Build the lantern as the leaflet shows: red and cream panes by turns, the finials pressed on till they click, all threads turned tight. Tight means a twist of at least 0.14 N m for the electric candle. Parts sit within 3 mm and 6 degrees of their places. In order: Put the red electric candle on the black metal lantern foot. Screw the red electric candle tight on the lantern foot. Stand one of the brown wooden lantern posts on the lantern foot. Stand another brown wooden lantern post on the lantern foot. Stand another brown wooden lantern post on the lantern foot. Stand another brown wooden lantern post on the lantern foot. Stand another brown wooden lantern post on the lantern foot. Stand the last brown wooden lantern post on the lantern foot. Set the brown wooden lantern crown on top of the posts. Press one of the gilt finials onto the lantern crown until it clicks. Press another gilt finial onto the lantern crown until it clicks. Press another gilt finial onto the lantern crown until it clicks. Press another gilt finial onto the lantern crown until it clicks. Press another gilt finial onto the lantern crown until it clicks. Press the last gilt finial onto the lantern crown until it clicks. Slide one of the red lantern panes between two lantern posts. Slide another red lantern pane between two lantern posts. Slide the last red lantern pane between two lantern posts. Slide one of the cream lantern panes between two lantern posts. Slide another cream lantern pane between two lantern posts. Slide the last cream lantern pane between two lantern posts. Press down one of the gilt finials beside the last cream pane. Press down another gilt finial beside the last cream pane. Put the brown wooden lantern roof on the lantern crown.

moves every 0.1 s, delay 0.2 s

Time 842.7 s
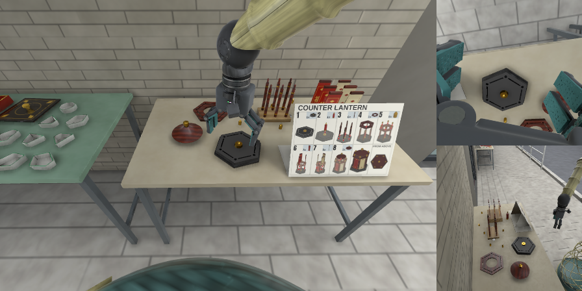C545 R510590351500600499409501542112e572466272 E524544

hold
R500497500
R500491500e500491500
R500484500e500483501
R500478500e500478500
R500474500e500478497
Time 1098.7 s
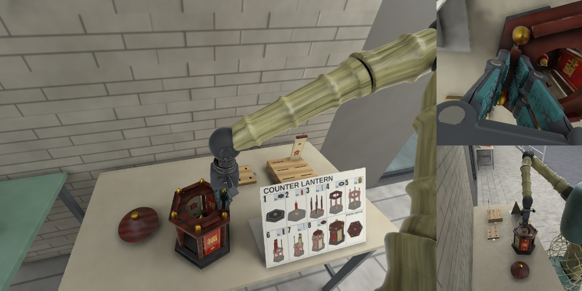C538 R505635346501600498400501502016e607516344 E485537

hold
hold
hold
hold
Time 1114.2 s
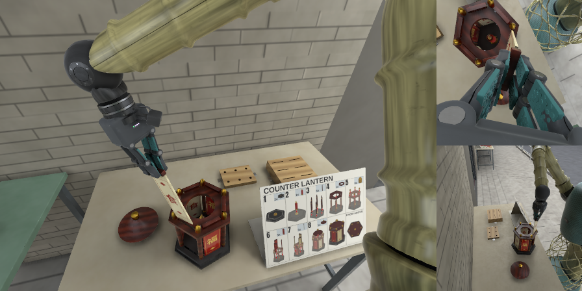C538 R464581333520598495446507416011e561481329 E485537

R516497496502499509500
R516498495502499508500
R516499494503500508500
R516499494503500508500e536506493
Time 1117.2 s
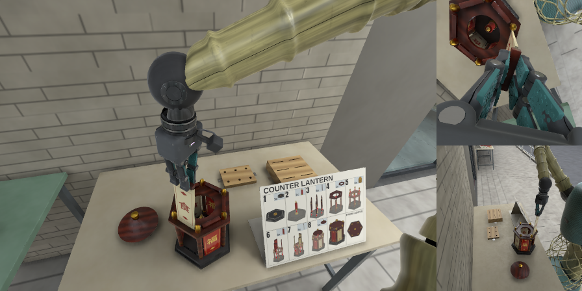C538 R479586327493600504447500415011e594485323 E485537

hold
hold
hold
R493511503498499497500
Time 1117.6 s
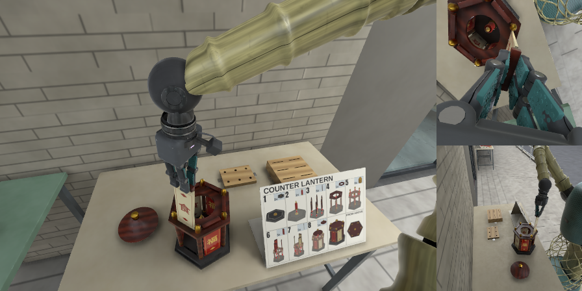C538 R479588327493600504447500415011e594486324 E485537

R488523507496499494500
R488531508497499494500e467506521
R492536505498499496500e473509520
R498543501e476510518
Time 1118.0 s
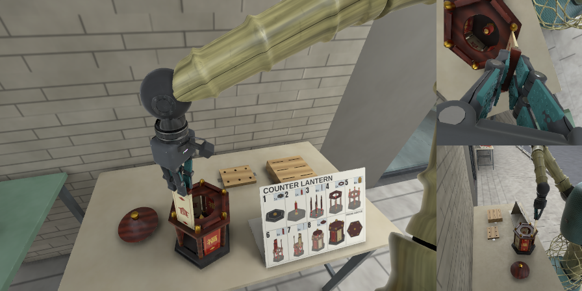C538 R475597330500600500448500414011e584487330 E485537

R500549499e476510517
R500550499e475511517
R499547500e475512517
R500538499e479511514
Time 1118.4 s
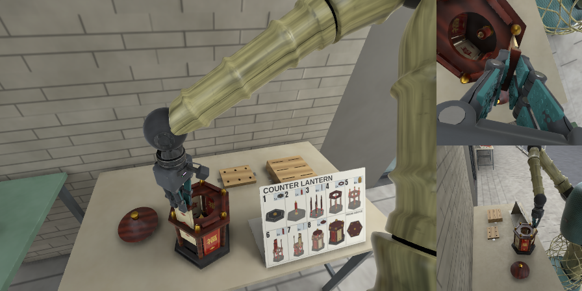C538 R475620330502600499449500414011e572492339 E485537

R501526499e485507509
R501513499e492504504
Re498501501
hold
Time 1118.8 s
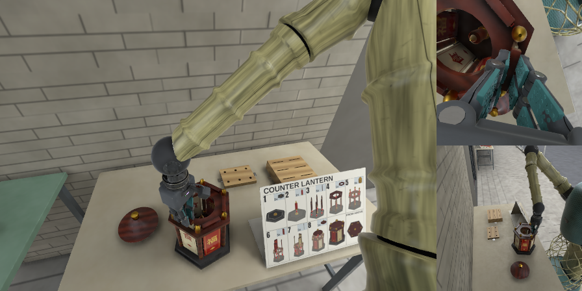C538 R475630330502600499449500414011e565495343 E485537

hold
hold
hold
hold
R499499501
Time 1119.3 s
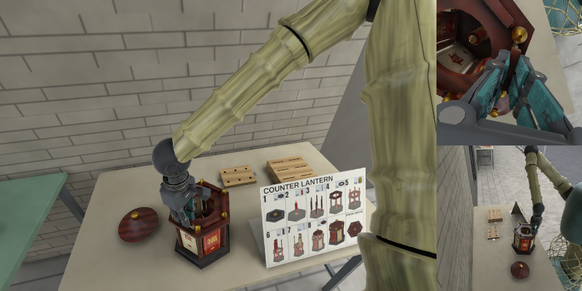C538 R475630330502600499449500414011e565495343 E485537

hold
hold
hold
hold
R500500500
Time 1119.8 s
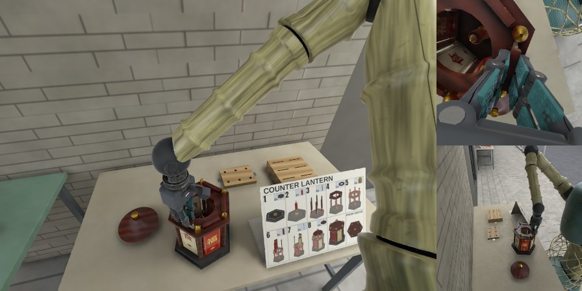C538 R475630330502600499449500414011e565495343 E485537

R500501501
R500503500
R500504500
R500504500
R500504500
hold
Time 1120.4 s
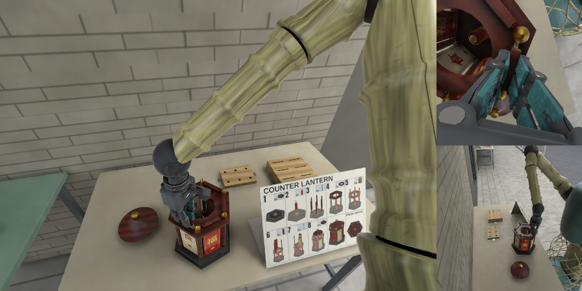C538 R475631331501600499449500414011e564496344 E485537

hold
hold
R500505500
R500510500500500500514e493505504
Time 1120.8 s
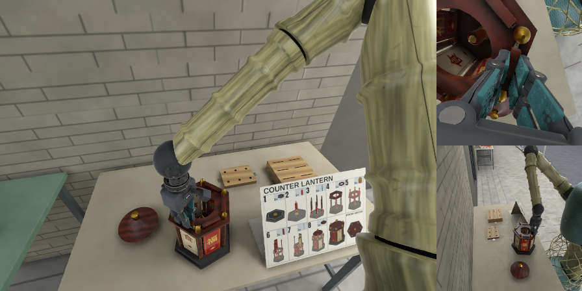C538 R475632331501600499449500414011e564496344 E485537

R499508500e495504503
Re498501501
R500499499
hold
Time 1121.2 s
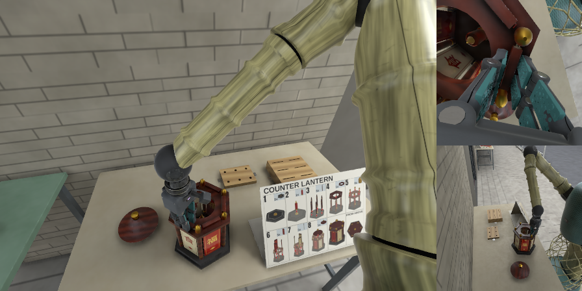C538 R475635330502600499449500414026e562497345 E485537

hold
hold
R500486500e508496495
R500473499501500500474e516491490
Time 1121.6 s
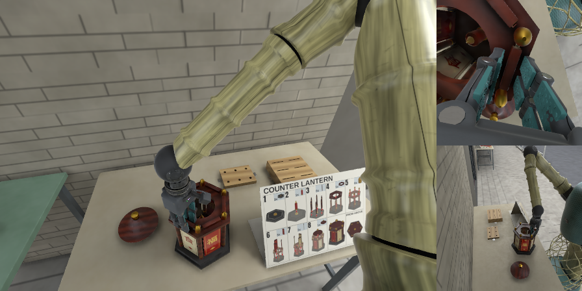C538 R475635330501600499449500414026e562497345 E485537

R502469498e519490488
R504471497e520491488
R510478495
R516487491
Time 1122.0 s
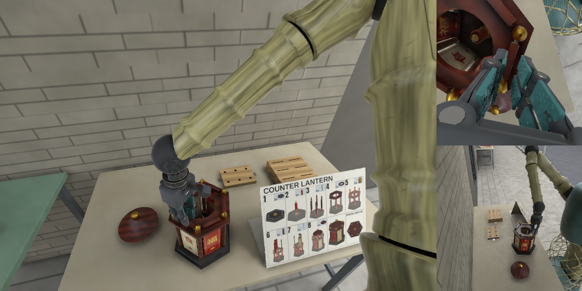C538 R476623330501600500449501414000e570493340 E485537

R519499488499500500500
R518509489
R512515493
R505516497e497506506
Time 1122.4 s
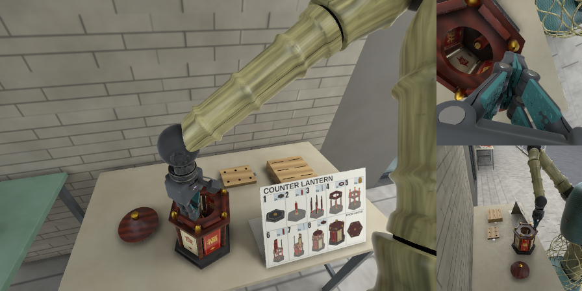C538 R483621325501600499449500414000e578491337 E485537

R501510498e497505505
R500503500500500500500
hold
hold
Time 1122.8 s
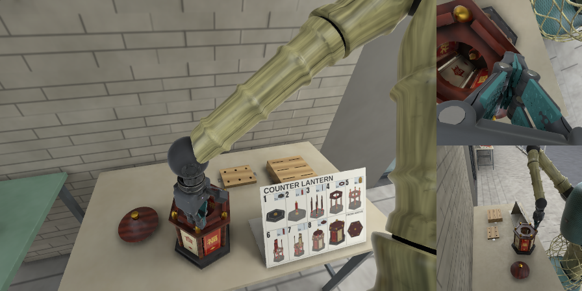C538 R485625324501600499449500414000e577493338 E485537

R500504499
R500508498
R500510499
R499510500
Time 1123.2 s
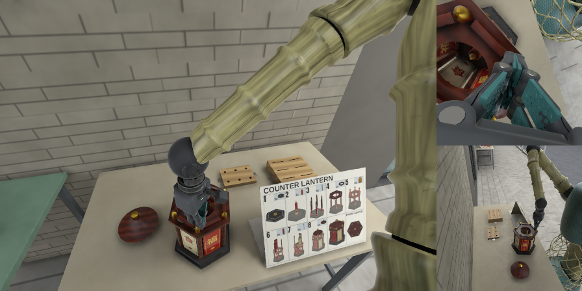C538 R485627324501600499449500414000e575493339 E485537

R499511500
R500512499
hold
R501512500
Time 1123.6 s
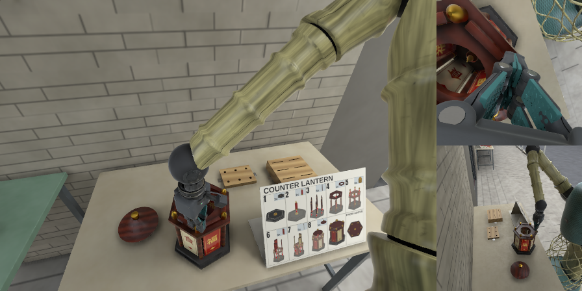C538 R484630324501600500449500414000e573493340 E485537

R501512501
hold
hold
R500506500e499505505
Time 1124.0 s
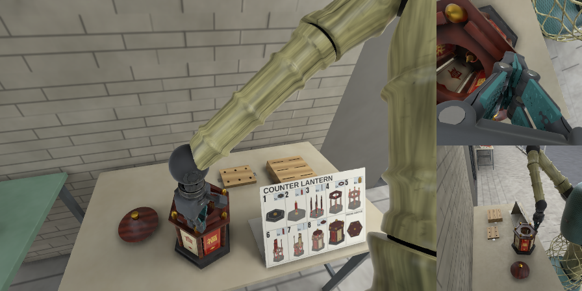C538 R484630324501600500449500414000e573493340 E485537

R500500500
R500495500
R500491499
R500492499
